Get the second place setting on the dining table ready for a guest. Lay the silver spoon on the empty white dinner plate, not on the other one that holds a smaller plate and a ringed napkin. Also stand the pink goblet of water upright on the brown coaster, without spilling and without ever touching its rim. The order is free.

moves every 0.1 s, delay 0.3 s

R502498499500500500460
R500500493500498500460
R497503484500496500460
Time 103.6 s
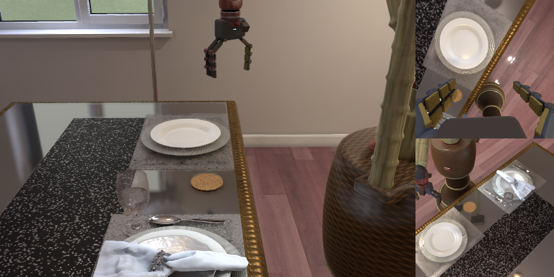C525 R519597589500600500585500553132e574475516

R494507472500493500500
R493511461500491500500
R491513453500488501500
R490515449500487501460
R489514448500487500460
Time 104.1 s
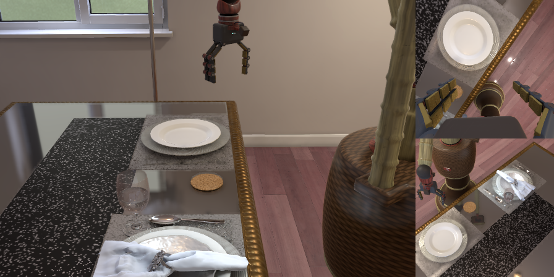C525 R516600581501600500581499559129e573474513

R489515448499487500460
R489515448499487501460
R490515448499487501460
R490514448499487500460
R489515448499487500460
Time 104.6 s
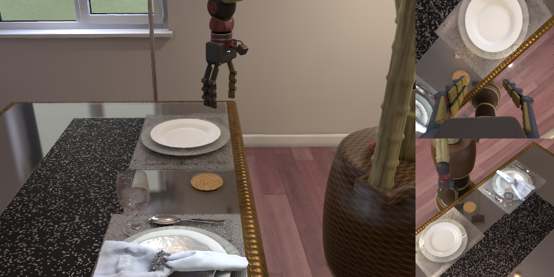C525 R510609554501600501565499576087e570471502

R488515448499487501465
R489515448499487501500
R490515448499487500500
R489515448499487500500
R489515448499487501500
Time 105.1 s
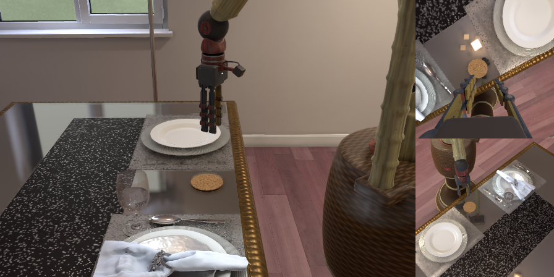C525 R502618524500600501542499591037e564471489

R489515448499486501500
R489514448499486501500
R489515448499487500500
R489517449499487500500
R489521450499487501500
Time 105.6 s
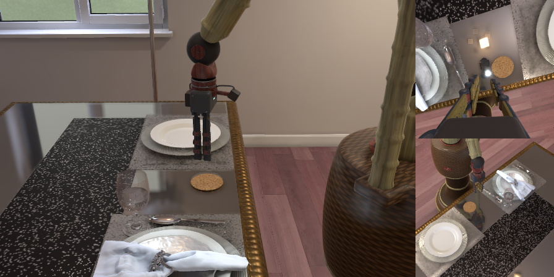C525 R496626499500600501521499598030e559473480

R491528458499489501500
R493535469499493501500
R497536481
R499530491
R501519498
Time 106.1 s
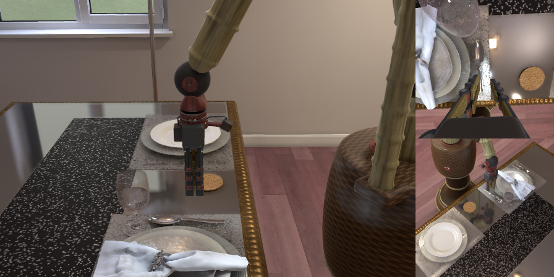C525 R491639474501600501499499600030e549480468

R501507500500500501500
hold
hold
hold
hold
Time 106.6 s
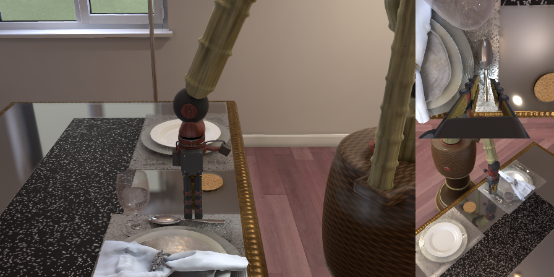C525 R490650471500600500498500600030e541489466

hold
R501497500
hold
R501497500
hold
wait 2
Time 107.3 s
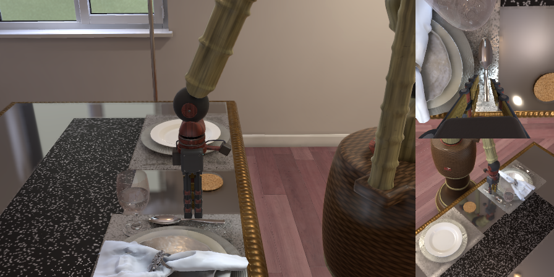C525 R490650471500600500498500600030e541489466

R501501501
R501503502
R501504502500501500500
R501504501
R501504501
R501504502
R501504502
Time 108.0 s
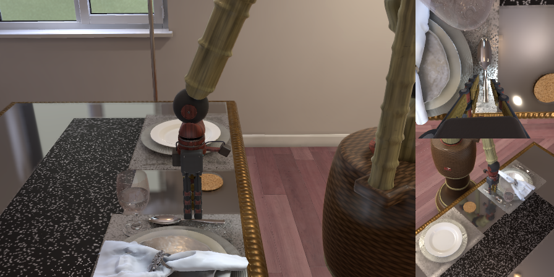C525 R489651472500600500499500600030e540490467

R501504501500501500500
R501504500
R502504500
R502504499
R502504499
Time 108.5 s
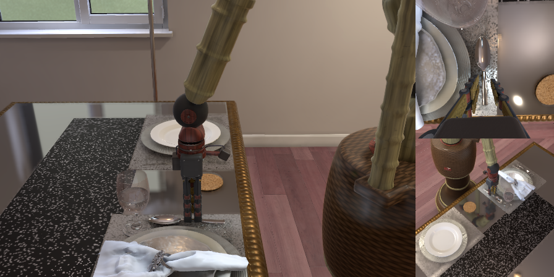C525 R489655472500600500499500600030e538492467

R501504500
R501504500
R501503500
R501503500
R501498500
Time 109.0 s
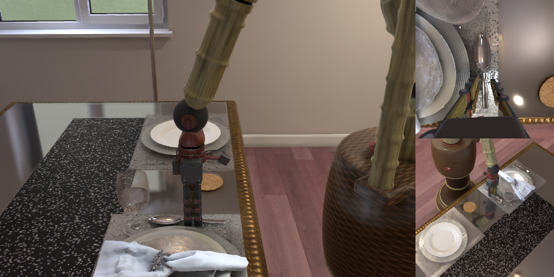C525 R489658472500600500500500600030e537494468

hold
hold
hold
hold
hold
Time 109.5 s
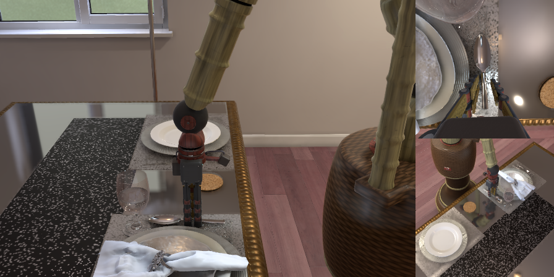C525 R489658472500600500500500600030e536495468

R502498499500500500471
hold
hold
hold
hold
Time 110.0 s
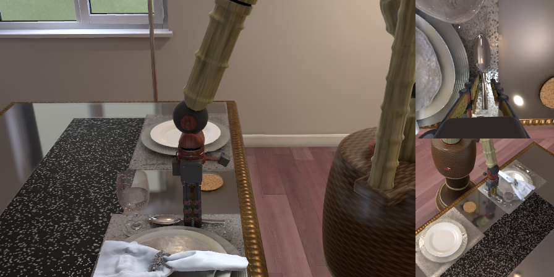C525 R489658472500600500500500600030e536495468

hold
hold
hold
hold
hold
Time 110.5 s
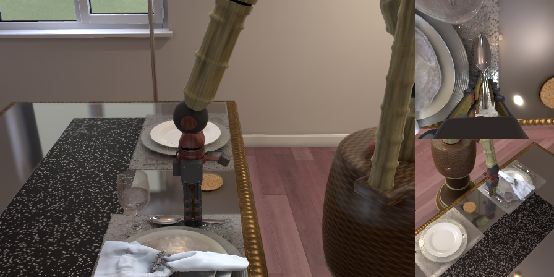C525 R489658472500600500500500600013e536495468

hold
hold
hold
hold
hold
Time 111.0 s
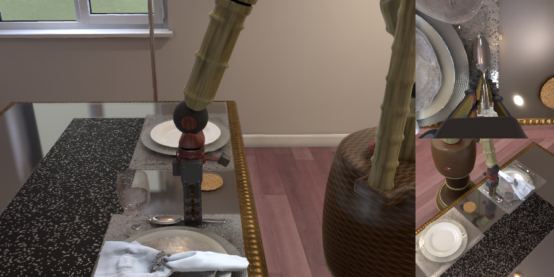C525 R489658472500600500500500600012e536495468

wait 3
R502488502
R503477505
R503466513
R504462522500500499500
R501466535
R499475544
